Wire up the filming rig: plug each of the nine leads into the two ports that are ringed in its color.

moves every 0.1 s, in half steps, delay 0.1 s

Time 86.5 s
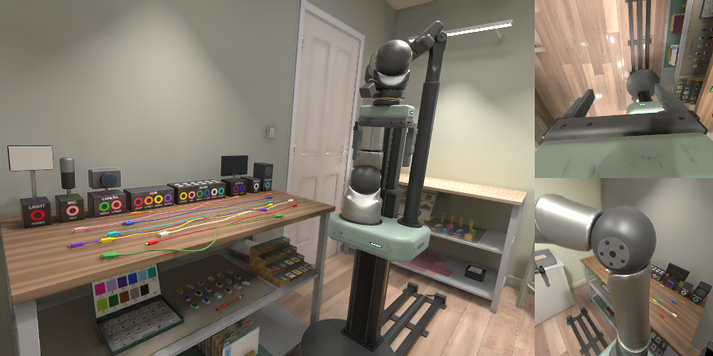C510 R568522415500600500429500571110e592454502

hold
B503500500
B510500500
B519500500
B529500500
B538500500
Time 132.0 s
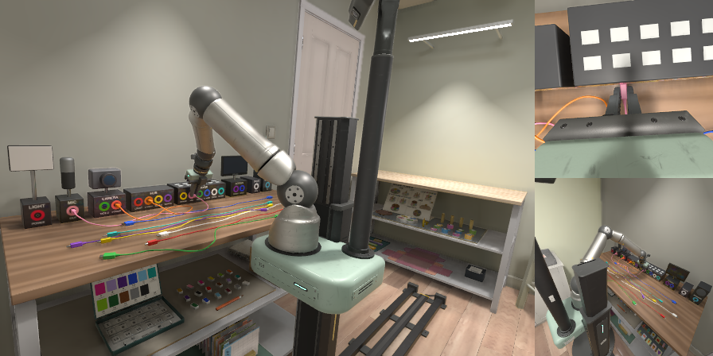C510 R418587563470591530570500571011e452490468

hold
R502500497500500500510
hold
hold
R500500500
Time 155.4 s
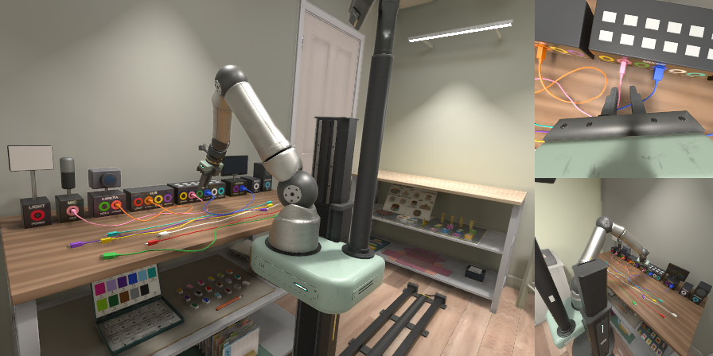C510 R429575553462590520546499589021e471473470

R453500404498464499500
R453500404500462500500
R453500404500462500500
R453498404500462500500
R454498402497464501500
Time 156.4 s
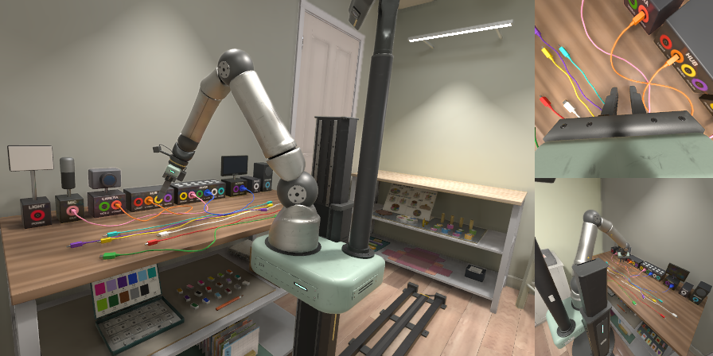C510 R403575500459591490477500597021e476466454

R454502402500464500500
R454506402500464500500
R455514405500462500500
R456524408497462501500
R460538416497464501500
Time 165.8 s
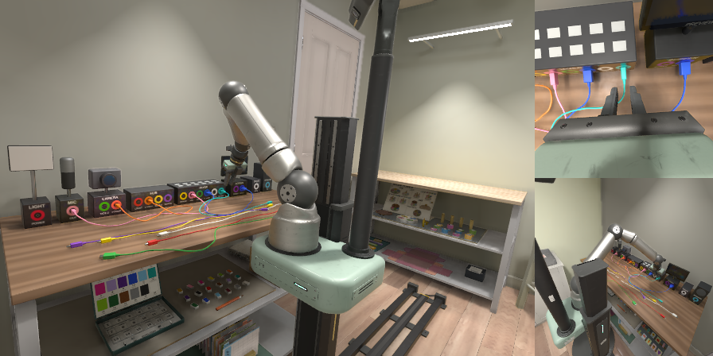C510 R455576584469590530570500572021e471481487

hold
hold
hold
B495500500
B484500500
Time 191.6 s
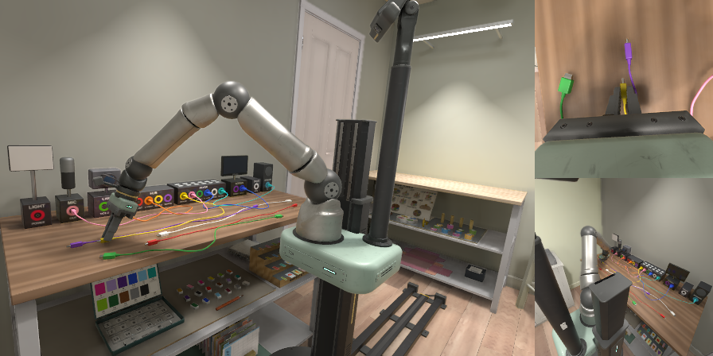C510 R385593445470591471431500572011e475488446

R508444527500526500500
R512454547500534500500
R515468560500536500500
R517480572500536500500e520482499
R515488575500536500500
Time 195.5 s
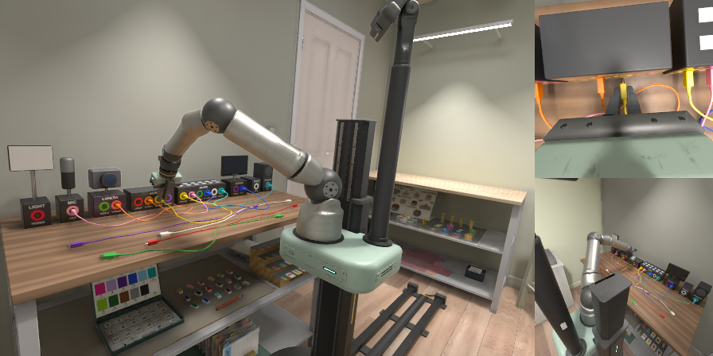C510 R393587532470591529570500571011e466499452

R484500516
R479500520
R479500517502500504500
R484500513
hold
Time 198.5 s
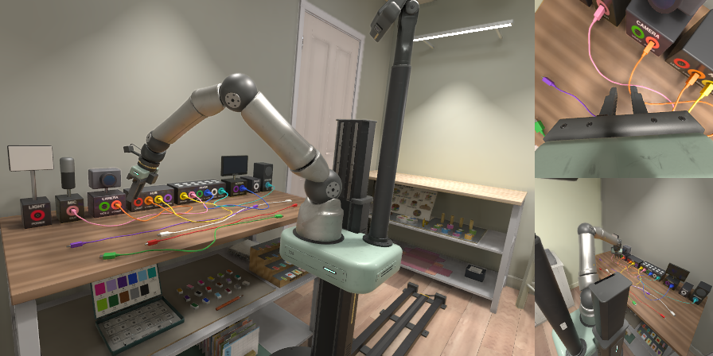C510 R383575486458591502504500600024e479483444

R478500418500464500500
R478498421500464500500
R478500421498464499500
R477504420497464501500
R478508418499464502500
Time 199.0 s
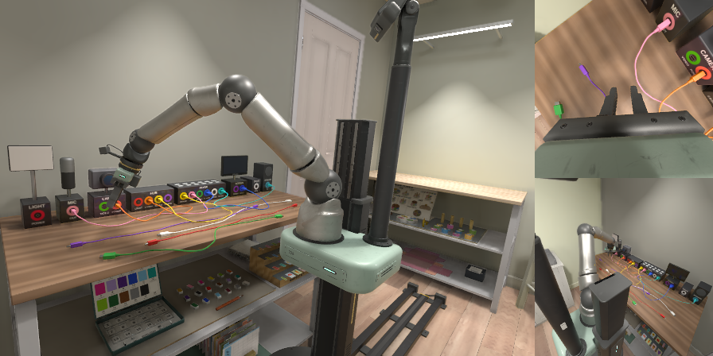C510 R377575463460591487470500595024e479484443

R479514419500462500500e483524489
R480522422500462500500
R480534429500464500500
R484542437500466500500
R488544449500474500500
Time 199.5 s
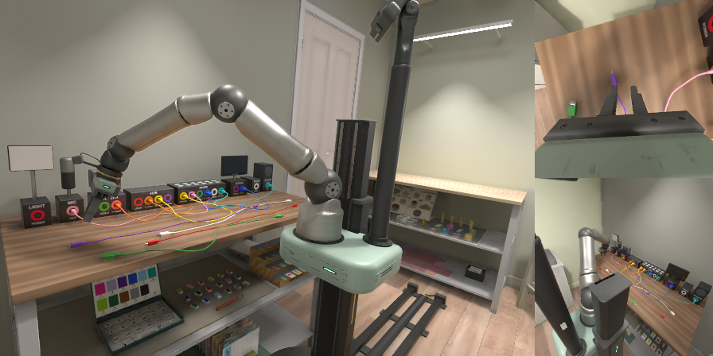C510 R371581442467591474439500579024e474491442

R493540464499486502500
R496528478
R498514492
R499502497500500500500
hold
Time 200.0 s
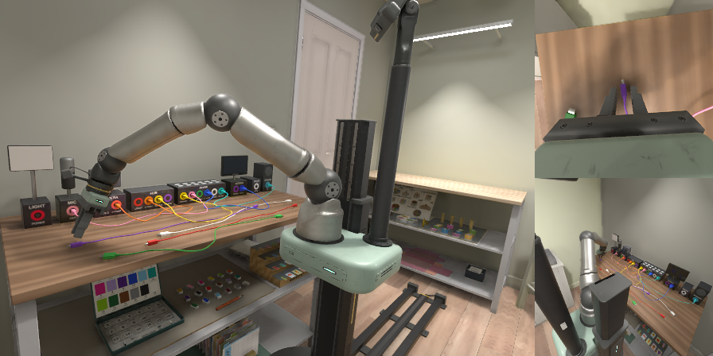C510 R370589435469591471431500573024e470497441

R500500500
R500508500500498500500
R500522500498494499500
R499530497
R498528499500498500500
R500520500
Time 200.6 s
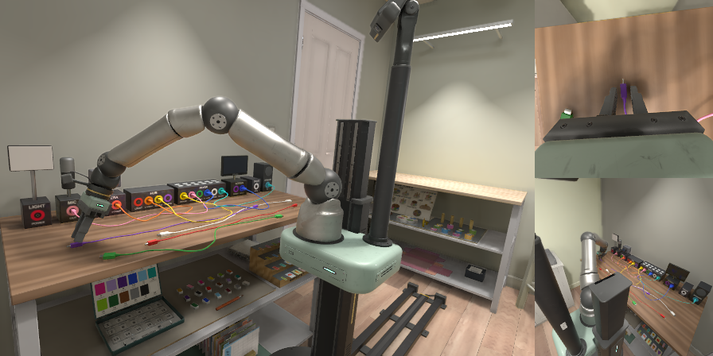C510 R370593435470591470429501571024e468500442

R502512501
hold
R500500500
R500500500500500500476
hold
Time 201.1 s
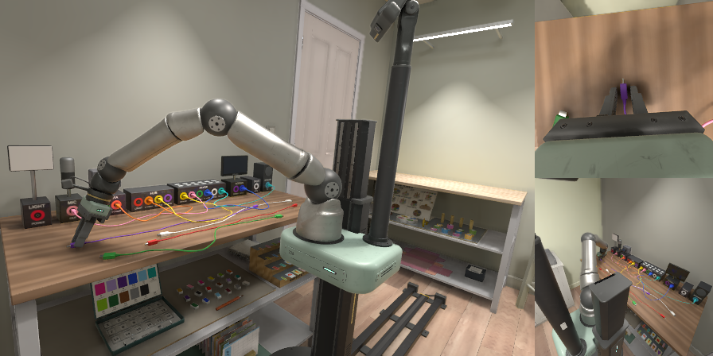C510 R370596435470591470429500571024e467501442

hold
hold
R500496500
R500478500500502500500
R503456502500504500500
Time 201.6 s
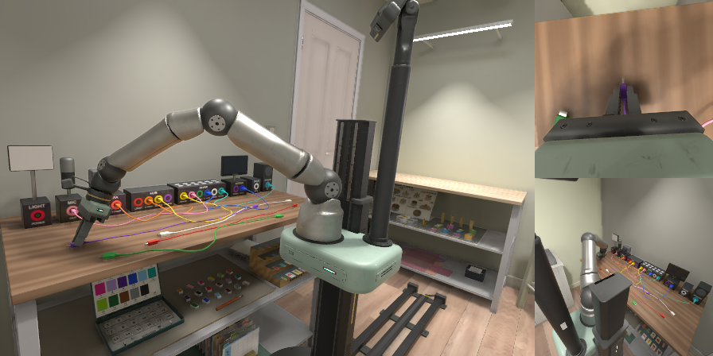C510 R370595435470591470429500571011e467501442

R512440518500516500500e529462488
R519438539500528500500
R529450560500534500500
R533468580501536498500
R534484585501536498500
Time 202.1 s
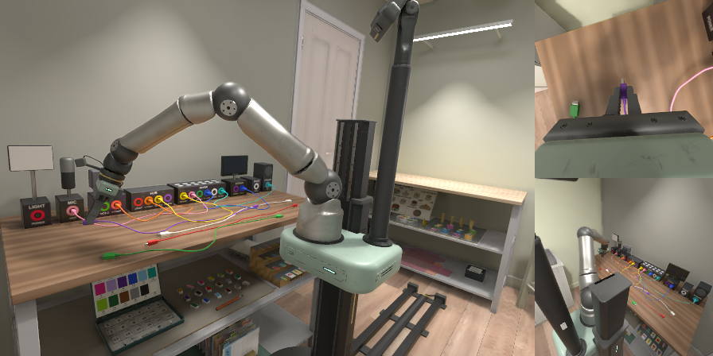C510 R375581445464590477446500584011e475490441

R536494587500536500500
R537498589500538500500e520476506
R537498589501538498500e515482503
R534500585501536498500e513484506
R535500588500536500500e512488508
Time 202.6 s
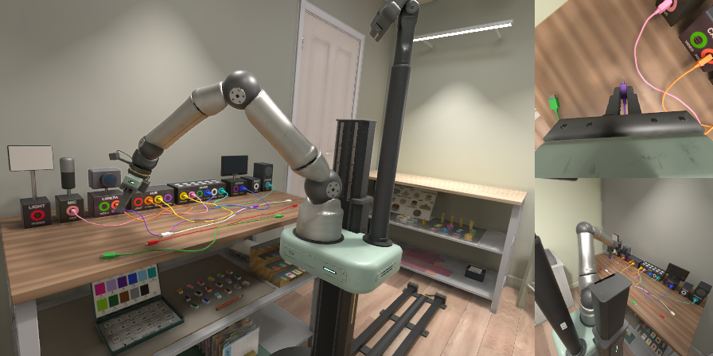C510 R385579469459591491479500598011e481482443

R535498588500538500500
R535498588500538500500
R535500588501536498500
R537500589501536498500
R535500588500538500500
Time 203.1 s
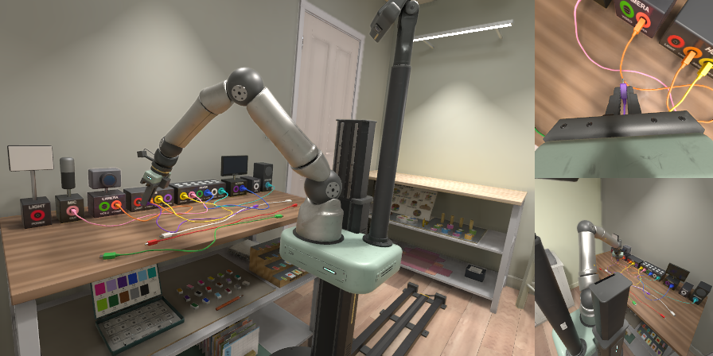C510 R395579494459591506514500599011e483479446

R535498588502538501500e492506504
R535500588501536498500e486510503
R532502589500536500500e480514508
R526508592500536500500
R517514590500536500500
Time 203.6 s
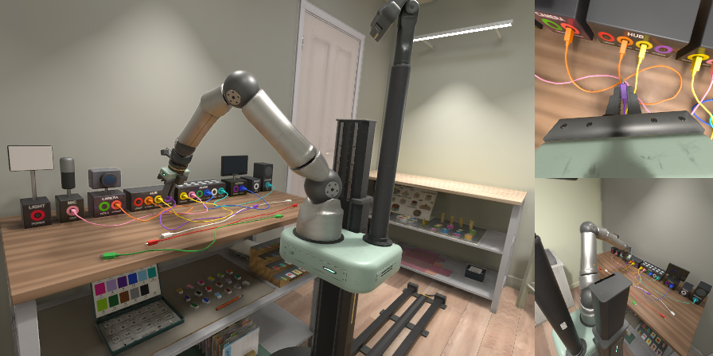C510 R404579518463591520548501588011e481481449

R498522585500536500500
R486530575503532499500
R478532555503522499500
R477528535500510500500
R486516517
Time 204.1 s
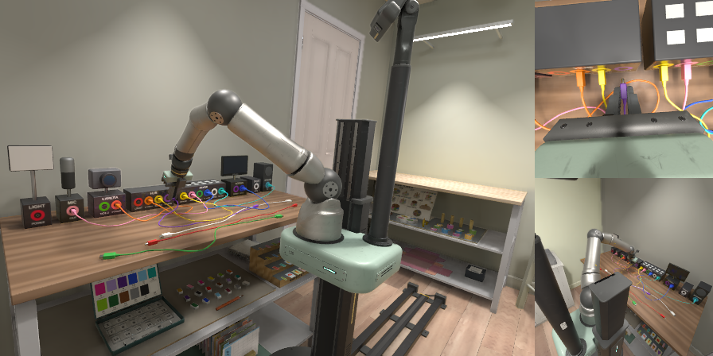C510 R402586538470591530570500572011e469493454

hold
hold
hold
R497498501
R495498504502502501500
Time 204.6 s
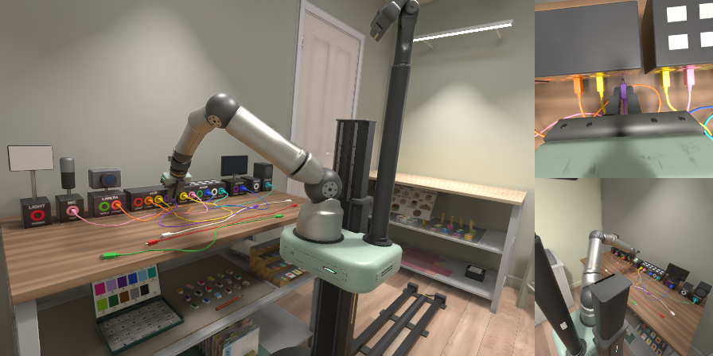C510 R401587539470591529570500572011e467495456

R493500507
R490500508500500500500
R487500513
R484500516
R482500517
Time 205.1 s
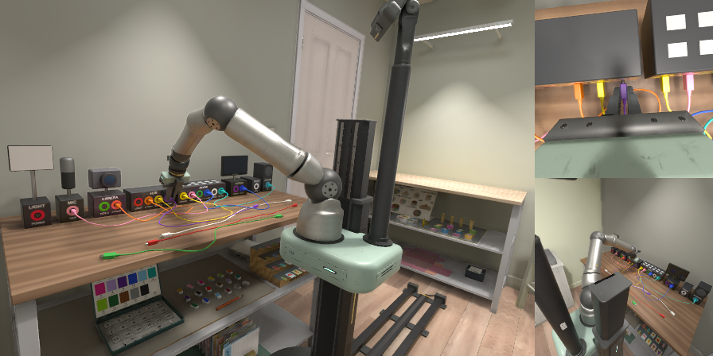C510 R399587541471591529571500571011e466497457

R480500516
R484500513
hold
R491500506e501502496
R498500499e504496491
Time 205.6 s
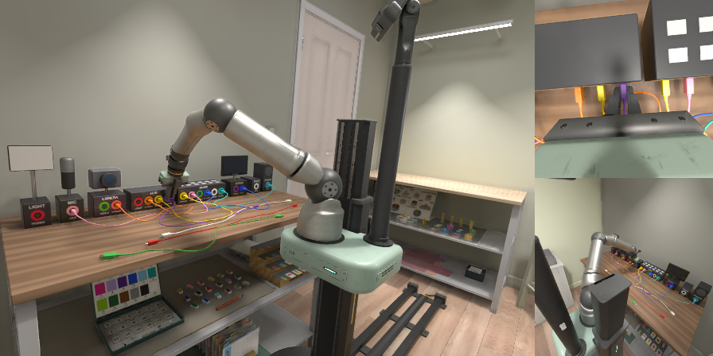C510 R398587542472592529571500571011e465499459

R499500497e504496493
R501500498
hold
hold
R501500498500500500510
hold
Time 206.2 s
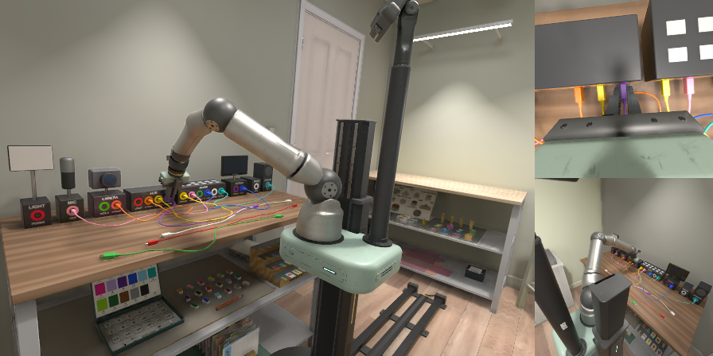C510 R398587542470591530570500571011e465498458

hold
hold
R505490496
R515470488500502500500
R534456489500510500500
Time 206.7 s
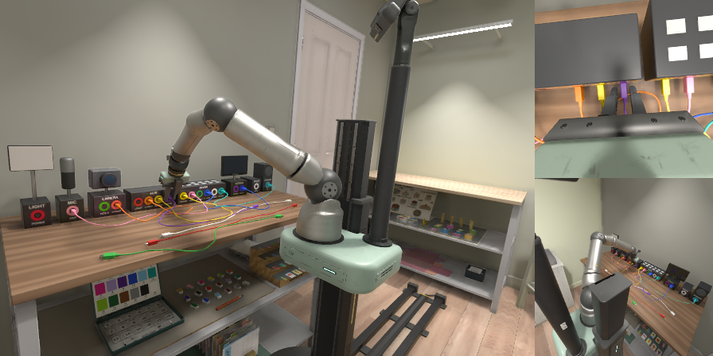C510 R399586542470591530570500571021e466498457

R555456496500522500500
R573466505500532500500
R585476513500536500500e518484466
R591486522498536499500e512492472
R593492526498536499500
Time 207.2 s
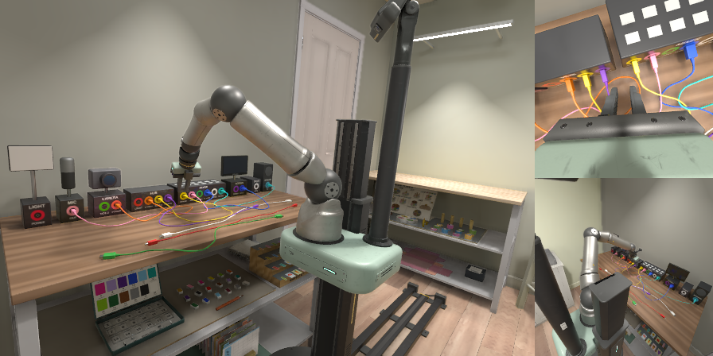C510 R415576541477590536584500554021e472490448

R594498529500538500500
R591498529501538498500
R591498529501536498500
R591500529500536500500e495508497
R591500529500536500500
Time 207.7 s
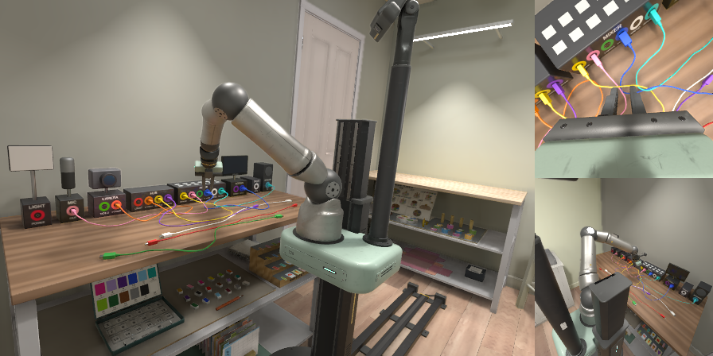C510 R440575549491591541598500522021e474489445

R591500529501538498500
R594500529501538498500
R592502528498536499500
R591510529498536499500e482516524
R589520528500536500500e477524528
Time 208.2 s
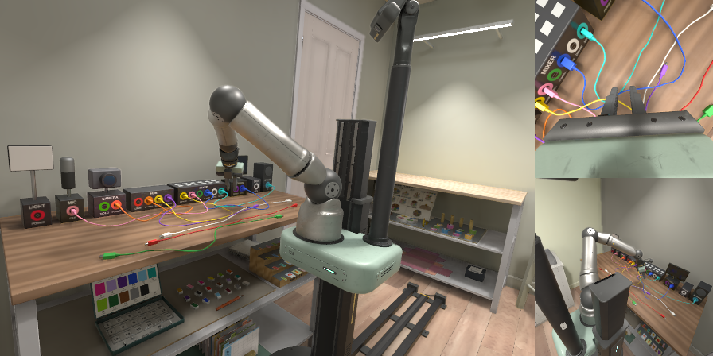C510 R466575557505591542599500487021e472491448

R583530524500536500500
R577542522501536498500
R561546517501528498500
R541542511500514500500
R524528507500506500500
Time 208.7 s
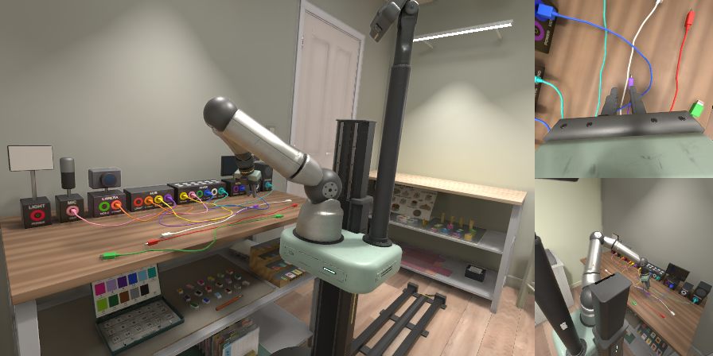C510 R487584563519591538590500456021e465498457

R509514501
hold
hold
R500500500
R502508501500504500500
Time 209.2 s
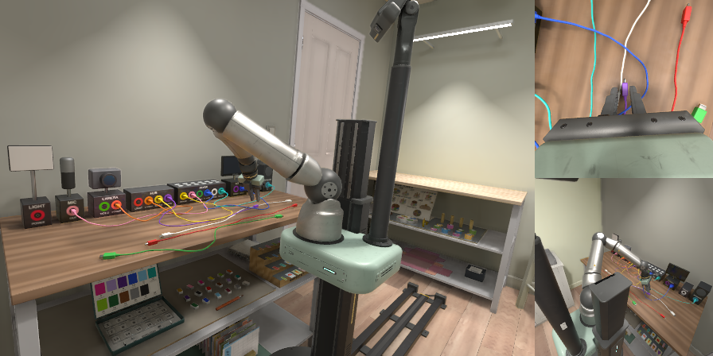C510 R490588564520591538589500454021e465499460

R503522499500512500500
R503530499500512500500
R503528499500506500500
R502520501
R500512500
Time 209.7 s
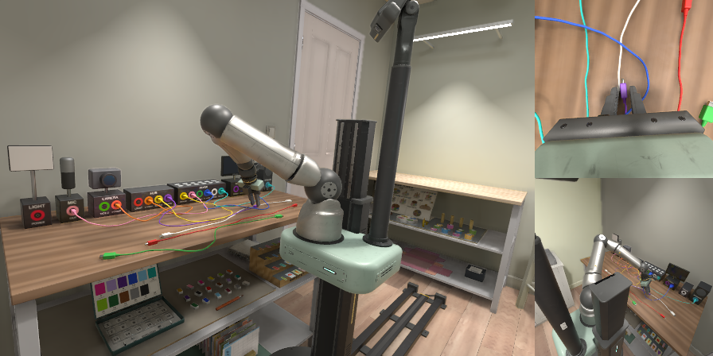C510 R491594564522591536585500448021e462503462

hold
hold
R500502500500500500479
hold
hold
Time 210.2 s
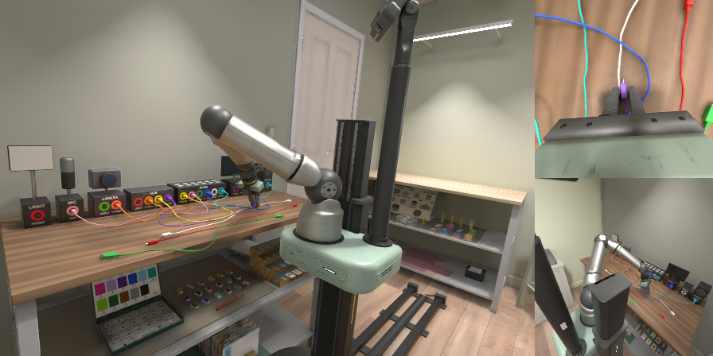C510 R491595564522591536585500448011e462503462

hold
R502500501
R504490515
R509478530500496500500e504492527
R512480539500484500500e512478537
R511484541500474500500
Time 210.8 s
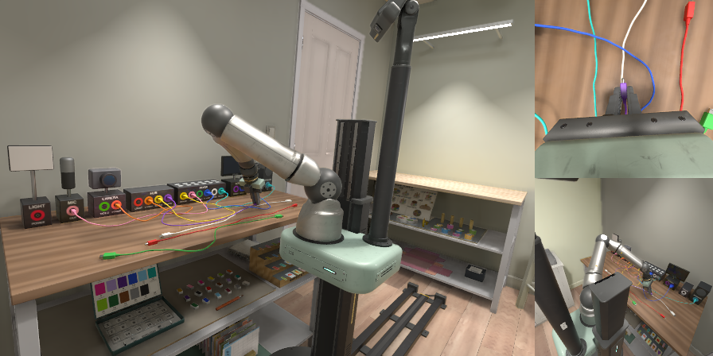C510 R492592568521591537587500450011e462503465

R511474534500468500500
R511460524500466500500
R506454513500466500500
R501452510500466500500
R489456517500464500500
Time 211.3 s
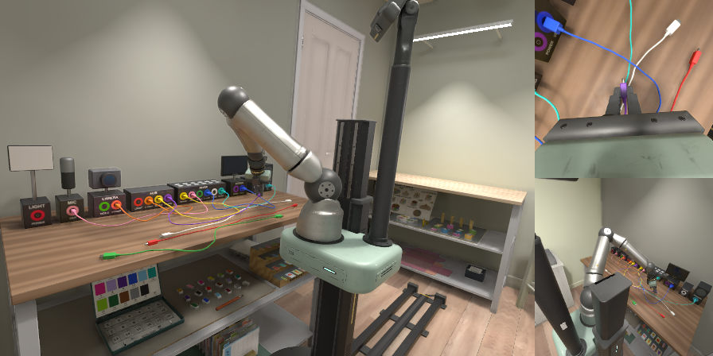C510 R494583575509591541598500479011e473488473

R478466526500464500500
R470480535500466500500e529476532
R467490538500466500500e524484540
R466498540500464500500e524488547
R466502540501464503500e524490550
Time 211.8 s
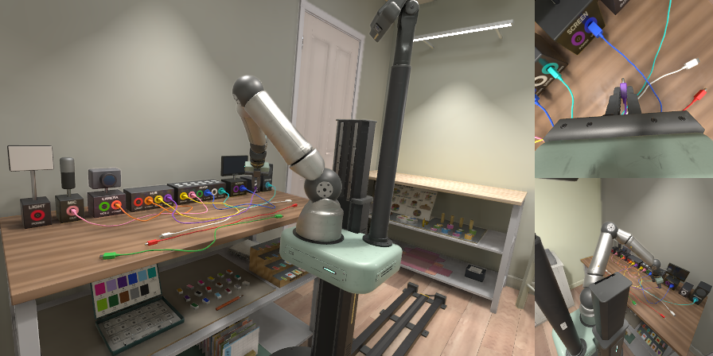C510 R488576584495591542599499513011e483478480

R466506540501466503500e522496550
R466508540500466500500e519500551
R465510539500464500500e513506552
R466512537500464500500
R467516536502466501500
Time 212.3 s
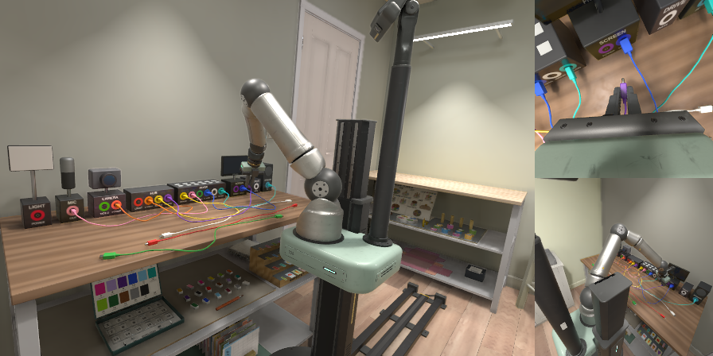C510 R478579595481591538589500545011e488478494

R468520537502466501500
R469522532499466502500
R470522531500470500500
R475522527500480500500
R478522522
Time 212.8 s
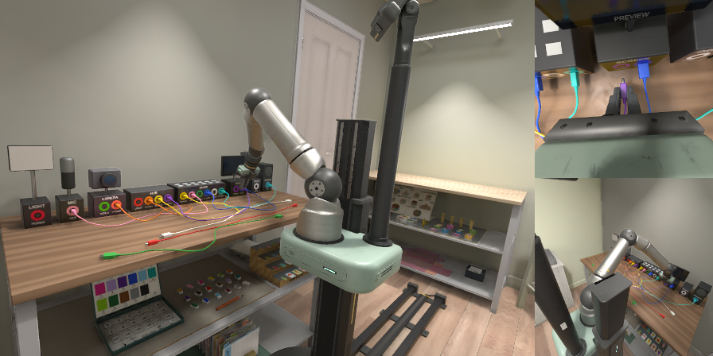C510 R470584604471591531572500569011e489483508

R487514513500498500500
hold
hold
hold
R496498502
R495498504
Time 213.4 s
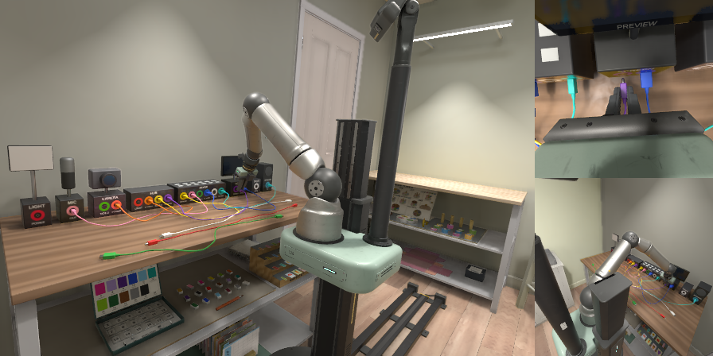C510 R467587606470591530570500571011e488487511

R494500506
R492500509
R487500513
R483500515
R481500518
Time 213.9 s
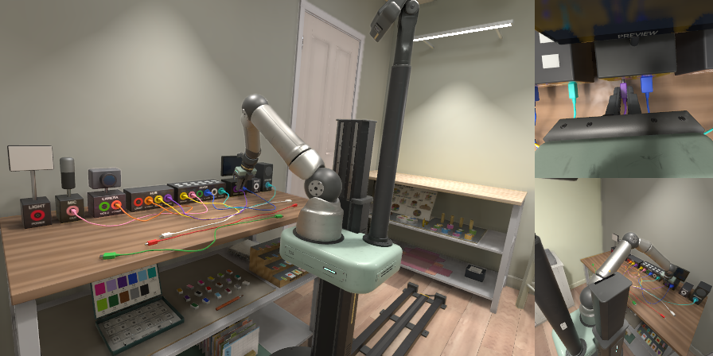C510 R466586608471591529571500571011e487489512

R478500519
hold
hold
R491502506
R497502501
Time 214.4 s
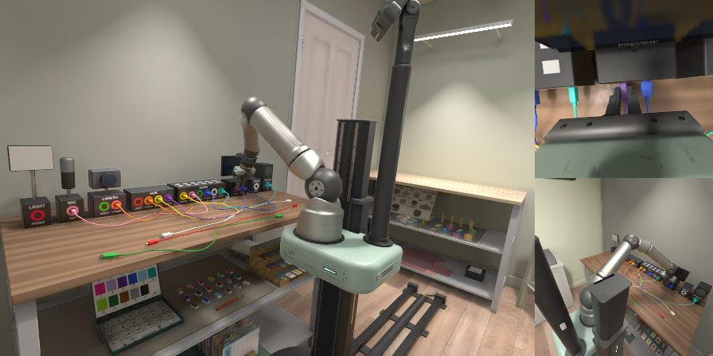C510 R465586609471592528570500571011e486490513

R498502499
hold
hold
R498500499500498500510
hold
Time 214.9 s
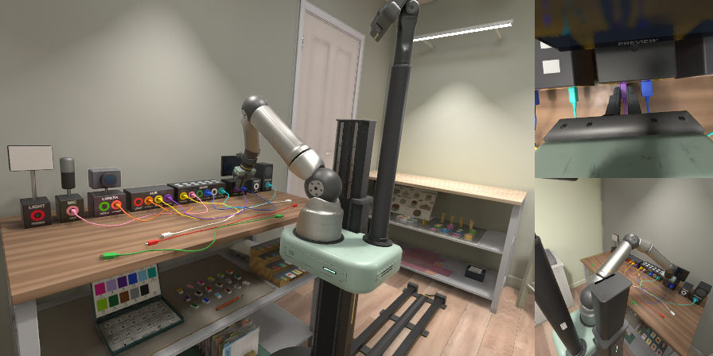C510 R465586609470591530571500571011e487489513

hold
hold
R505490496500502500500
R515474488500504500500
R523464487500510500500
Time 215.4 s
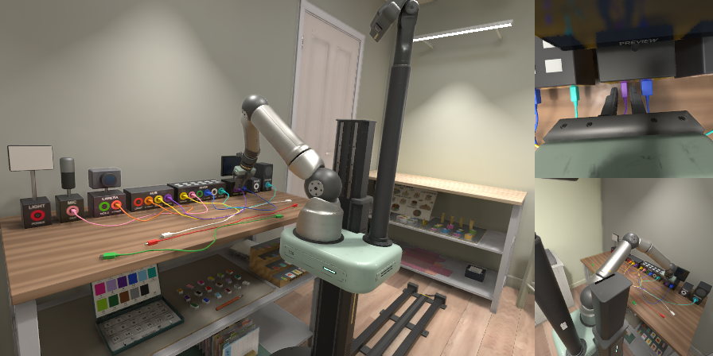C510 R465585608470591530571500571021e487488512

R528468487500522500500e498480467
R532476488500532500507e490486465
R538480489500536500500e489490466
R543482493500538500500
R543486493500538500500
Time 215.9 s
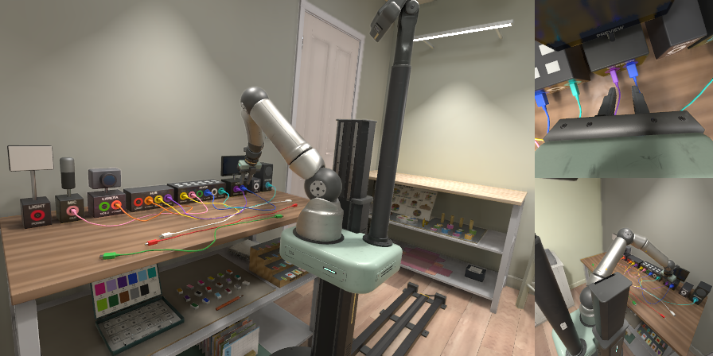C510 R474577605479591537586500551028e487483504

R545490494500538500500
R545494497500538500500
R545496497500538500500
R545498497500536500500
R545498497498536499500
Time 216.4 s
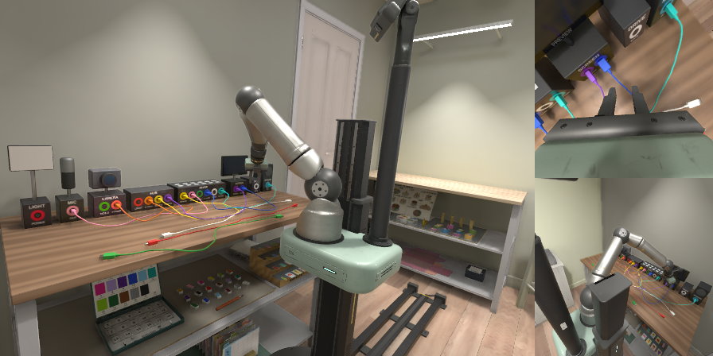C510 R487575603492590542599501517028e483483498

R548498496498538499500
R547500498501538498500e469528492
R547500498501536498500e472530496
R545502497500536500500e477530499
R547502498500538500500
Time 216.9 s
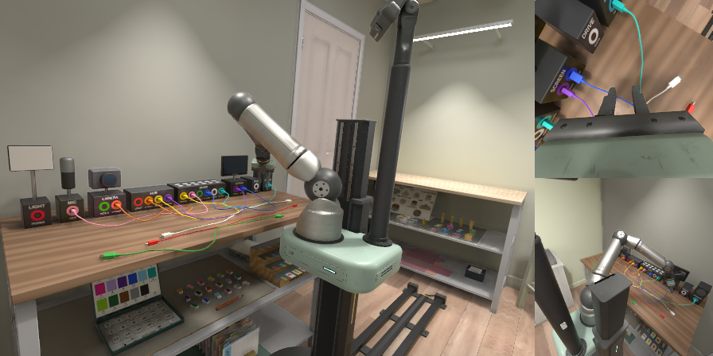C510 R499575603508591542598500482028e477489495

R547502498500538500500
R545504497500538500500
R545506497500538500500
R545510497498536499500
R545512497498536499500
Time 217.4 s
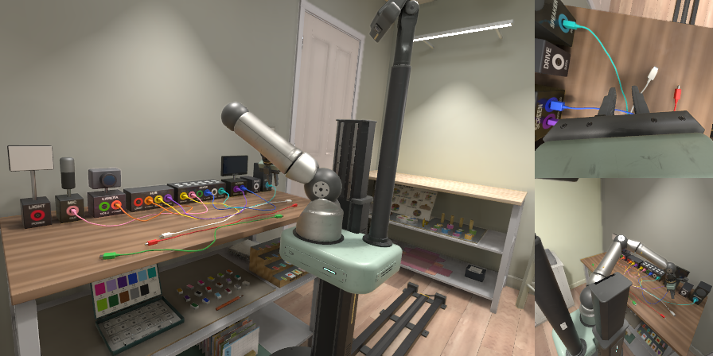C510 R512576602522591536585500448028e472498497

R543514497500538500500
R543518497500538500500e486542524
R543522497500536500500e488544526
R538526497500536500500
R534528496500536500500
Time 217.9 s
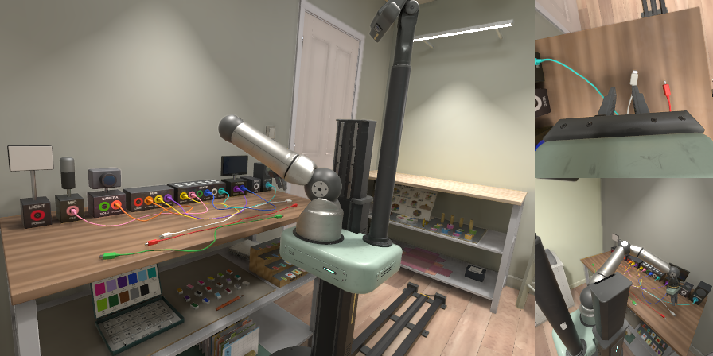C510 R524581601533591526562500421028e468508504

R529530496500528500500
R527530496500516500500
R518524498
R508512498
hold
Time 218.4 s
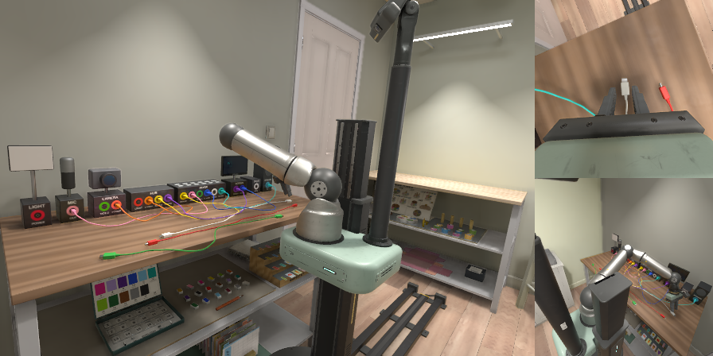C510 R531588600537591520547500412028e468515510

R500500500
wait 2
R500514500
R502528501501502498500
R502530501
R500526500500500500500
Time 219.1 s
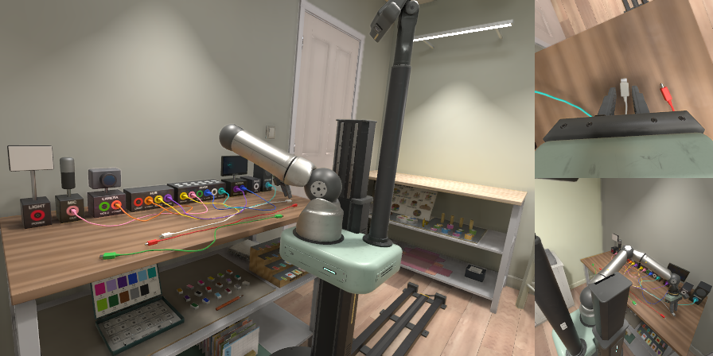C510 R531591600537591520547500411028e468517511

R500516500
R500508500
hold
hold
R500500500500500500472
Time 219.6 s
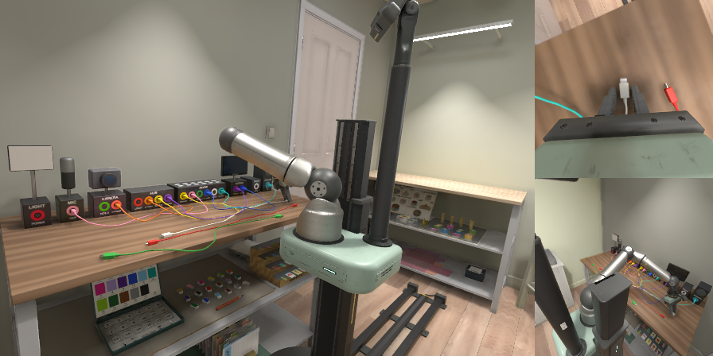C510 R531595600537591520547500411028e468518511

hold
hold
hold
R500496500
R500478500500498500500e497496493
